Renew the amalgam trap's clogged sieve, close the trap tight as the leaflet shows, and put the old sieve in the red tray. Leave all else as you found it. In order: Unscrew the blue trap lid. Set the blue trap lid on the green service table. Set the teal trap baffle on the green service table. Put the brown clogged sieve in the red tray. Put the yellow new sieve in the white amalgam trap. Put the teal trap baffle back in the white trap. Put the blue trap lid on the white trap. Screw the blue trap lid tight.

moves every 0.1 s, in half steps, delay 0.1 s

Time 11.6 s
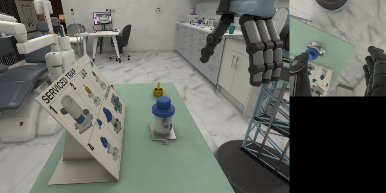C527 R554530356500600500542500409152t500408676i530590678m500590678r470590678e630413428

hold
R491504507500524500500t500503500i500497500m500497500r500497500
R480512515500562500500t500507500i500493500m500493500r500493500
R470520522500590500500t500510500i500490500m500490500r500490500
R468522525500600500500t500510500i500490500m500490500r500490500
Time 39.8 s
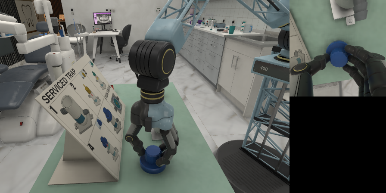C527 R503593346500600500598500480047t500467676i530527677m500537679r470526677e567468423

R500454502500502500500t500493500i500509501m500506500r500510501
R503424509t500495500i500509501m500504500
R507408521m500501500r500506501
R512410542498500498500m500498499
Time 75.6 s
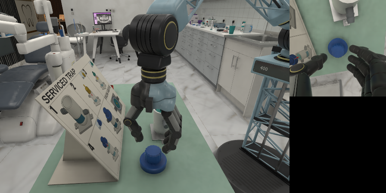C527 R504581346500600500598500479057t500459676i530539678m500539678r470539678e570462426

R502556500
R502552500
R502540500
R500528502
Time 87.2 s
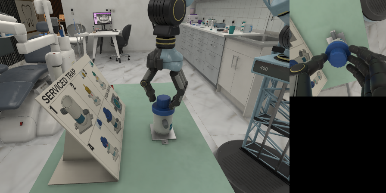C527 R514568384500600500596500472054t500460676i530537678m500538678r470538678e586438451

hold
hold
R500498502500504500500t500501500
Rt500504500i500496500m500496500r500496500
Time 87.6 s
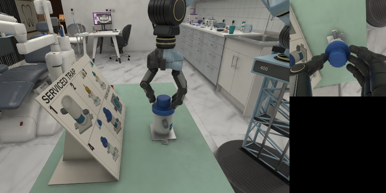C527 R515569384500600500598500479054t500460676i530537678m500538678r470538678e585439453

R500500500t500505500m500493500r500493500
Rt500505500i500495500m500495500r500495500
Rt500505500i500496500m500501500r500496500
Rt500499500i500496500m500501500r500496500
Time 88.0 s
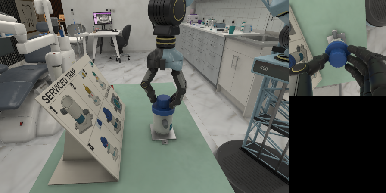C527 R515569384500600500598500478047t500464676i530533678m500534678r470532678e586439453

Rt500499500i500496500
R500500500500506500500t500509498m500494499
R500500500500540500500t500519495i500494498m500490498r500494498e506496489
R500500500500576500500t500526492i500490497m500486497r500490497
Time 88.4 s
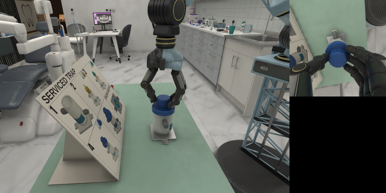C527 R514569384500600500595500468045t500467675i530528677m500535678r470528677e586439452

R502500498500596500500t500522493m500485497
R503500496500600500500t500521493i500493498m500482496r500493498
R505500497502602500500t500518494i500498500r500498500
R503500494502602500500t500515496i500500501m500485498r500500501
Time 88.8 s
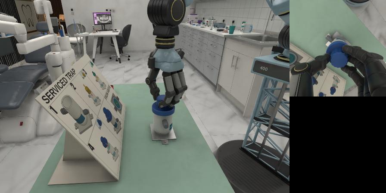C527 R514569385500600500560500420043t500470675i530520675m500536678r470520675e589436446

R501500494500602500500t500513496i500502501m500487498r500502501
R501500494500602500500t500512497
R501502494500604500500t500510497i500503501m500489498r500503501
R499502494500602500500t500509498i500503501m500488498r500503501
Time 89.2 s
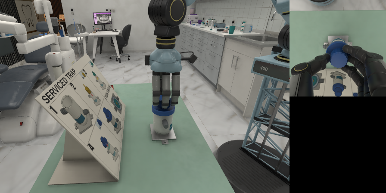C527 R515569385500600500491500400044t500469676i530521676m500536678r470521676e593434438

R497502495500602500500t500509498i500503501
R497502495502602500500m500489498
R497502495502602500500m500490498
R499502496500602500500e511498465
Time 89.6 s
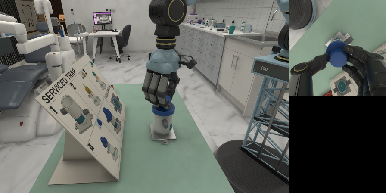C527 R515569384500600500427500431044t500467676i530524677m500534678r470524677e596432429

R496502497500602500500
R496502497500604500500
R496504497502604500500
R496502499502602502500t500511497
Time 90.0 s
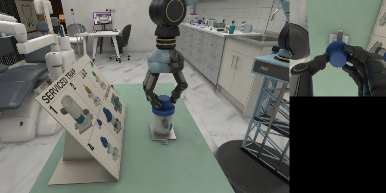C527 R515569384501600500400501507044t500467676i530524677m500534678r470524677e600432420

R496502499502602502500
R496504499500602502500
R496504499500602500500
R496502501500602500500
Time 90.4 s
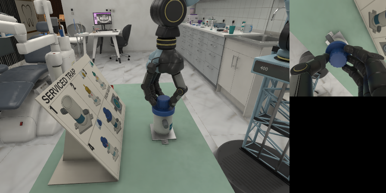C527 R515569383500600500429500571044t500467676i530524677m500534678r470524677e603432412

R496504501502602500500t500512497
R496504501502602500500
R498504502502604500500
R497502504502604502500
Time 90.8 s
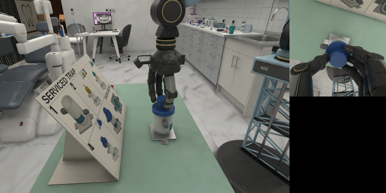C527 R515569383501600500494500600044t500467676i530524677m500534678r470524677e606433403

R497504504502602502500e514510464
R497504504502602500500
R499504504500602500500
R499504504500594500500
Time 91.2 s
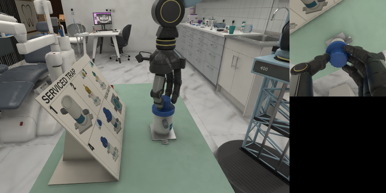C527 R515569383500600500562500578044t500468676i530524677m500535678r470524677e609436396

R499502504502558500500
R499502504502522500500
hold
R501502504
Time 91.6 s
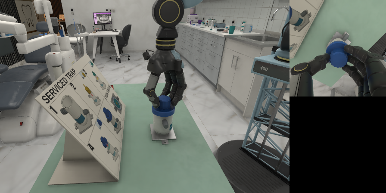C527 R514569383500600500580500560044t500468676i530524677m500535678r470524677e610437392

Rt500507498m500492499
Rt500502500m500498500
R501502504500498500500t500499500m500501500
Ri500501500r500501500
Ri500502500m500501500r500502500
Rt500500499m500501500
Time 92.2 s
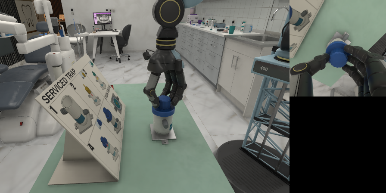C527 R515569383500600500580500560047t500466676i530525677m500536679r470524677e610437393

R500502502500490498500t500497500i500504500m500504500r500504500
R500502502500456498500t500494500i500510501m500506500r500510501
R500502500500422500500t500493500i500510501m500504500r500511501
R500500498500402500500i500508501m500501500
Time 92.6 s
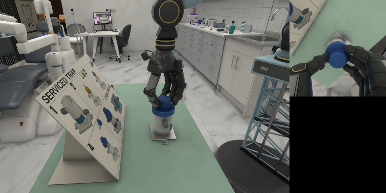C527 R514570383500600500572500570053t500463676i530529677m500539678r470528677e609437394

R500498500500398500500t500498500m500499500
R500498500498398500500t500501500i500502500m500498500r500502500
R502498500498400500500m500497499
R500500500500400500500
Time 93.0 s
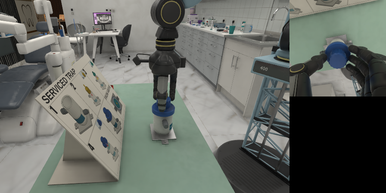C527 R515570383500600500509500600058t500459676i530537678m500540678r470536678e607434402

R500500500500398500500m500498500
R500500500498398500500
R500498502498398500500
R500500500500398500500
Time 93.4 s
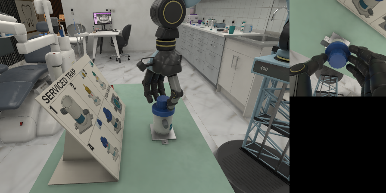C527 R515570383500600500434500575054t500460676i530537678m500538678r470537678e603432412

R500500500500400500500
R500500500500400498500
R500498502500398498500
R500500500498398500500
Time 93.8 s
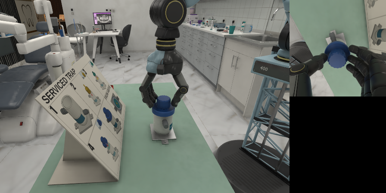C527 R515570384500600500402500521054t500460676i530537678m500537678r470537678e600432418

R500500500498400500500
R500500502500400500500
R500500500500398500500
R500500500500398500500
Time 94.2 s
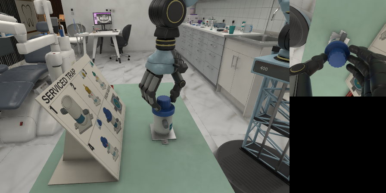C527 R514570384500600500413500450054t500460676i530537678m500537678r470537678e597432426

R500498502500398500500
R500500500500400500500
R500500500498400500500
R500500500498398500500
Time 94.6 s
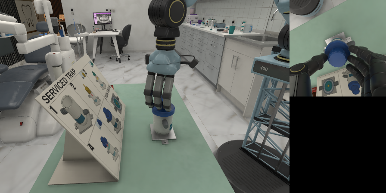C527 R514570384500600500468500405054t500460676i530537678m500537678r470537678e594433433

R500498502500398500500
R500500500500398500500e479514545
R500500500500400500500
R500500502500400500500
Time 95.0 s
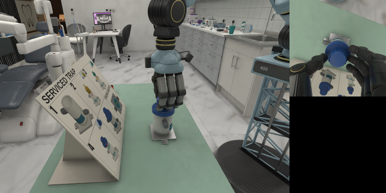C527 R515570384500600500548500412054t500460676i530537678m500537678r470537678e589436444

R500500500500398500500
R500500500500398500500
R498500502498400500500
R500500500498414500500
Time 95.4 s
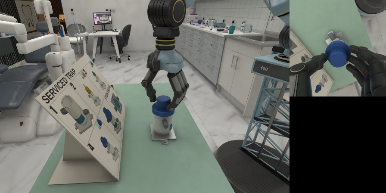C527 R514570384500600501591500458054t500460676i530537678m500537678r470537678e586439450

R500500500500450500500
hold
hold
hold
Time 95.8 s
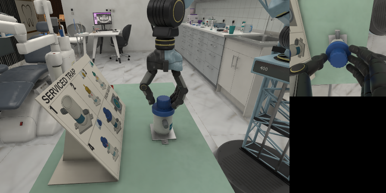C527 R514570384500600500600500497054t500460676i530537678m500537678r470537678e584442455

Rt500503500i500497500m500497500r500498500
R500500500500502500500t500506500i500494500m500493500r500494500
Rt500509500i500491500m500490500r500491500
Rt500511500i500489500m500500499r500489500
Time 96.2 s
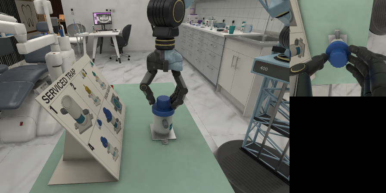C527 R514570384500600500600500496050t500462676i530535678m500536678r470535678e584442455

Rt500512500i500488500m500501499r500489500
R500500500t500504499i500500499m500495499r500501500
Rt500511496i500499499m500487498r500499499
R504500499500508500500t500518492i500496497m500482496r500496497
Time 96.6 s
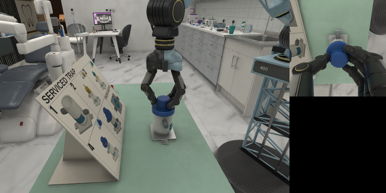C527 R514570384500600500600500496045t500469677i530524678m500537678r470524678e584442455

R502500500500542500500t500522491i500493497m500482496r500492497
R502500498500578500500t500523492i500491498m500480496r500491498
R504500499500596500500i500495499r500495499
R504498499500600500500t500522492m500478495r500496499
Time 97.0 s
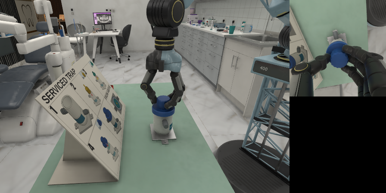C527 R514570384500600500595500469042t500470675i530519675m500536678r470520675e585440452

R503500496500602500500
R503500496502602500500r500498499e518484460
R503500494502602500500
R501500494502600500500
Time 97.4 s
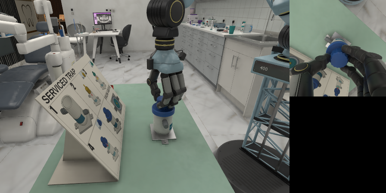C527 R514570385501600500552499414042t500470675i530518675m500535679r470518675e589436444

R499500494502600500500
R499500494502600502500
R497500493502602502500
R497500493500602500500
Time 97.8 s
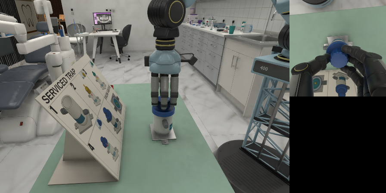C527 R515570385501600500484500401042t500470675i530518675m500535678r470518675e593434436

R495500493500602500500
R495500495502600500500
R495500495502600500500
R493500495502602500500
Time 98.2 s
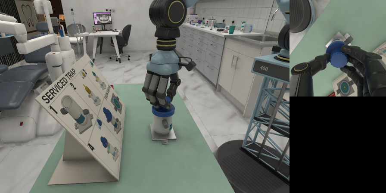C527 R515570384500600500423500436042t500469675i530518675m500535678r470518675e596432428

R492500497502602500500
R492500497502600500500
R492500499500600500500
R492500499500602500500e511504467
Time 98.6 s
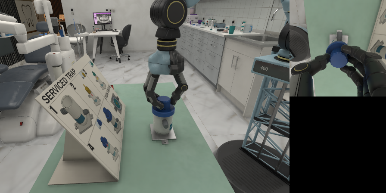C527 R516570383500600500400500502042t500469675i530517675m500535678r470518675e600432420

R492500501502602500500
R494500501502602500500
R493500503500600500500
R493500503500600500500
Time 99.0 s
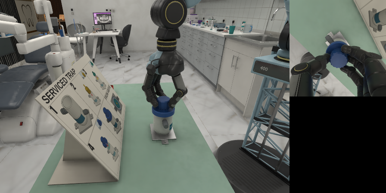C527 R515570383500600500432500573042t500469675i530517675m500535678r470518675e603432410

R495500505500602500500
R495500505500602500500
R497500506500602500500
R497500506500602500500
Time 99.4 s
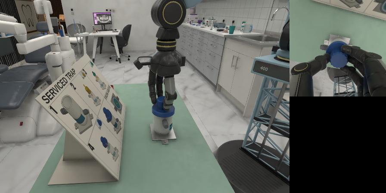C527 R515570383500600500487500599042t500469675i530517675m500535678r470518675e606434404

R499500506500602500500
R499500506500602500500
R499500506500602500500
R501500506500600500500
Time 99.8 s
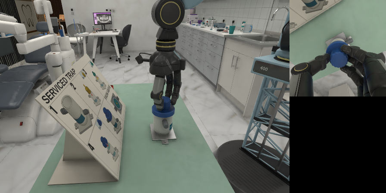C527 R515570382500600500554500584043t500469675i530515674m500536679r470518675e609436396

R503500505502570500500i500504501m500477494
hold
R503500505500512500500
hold
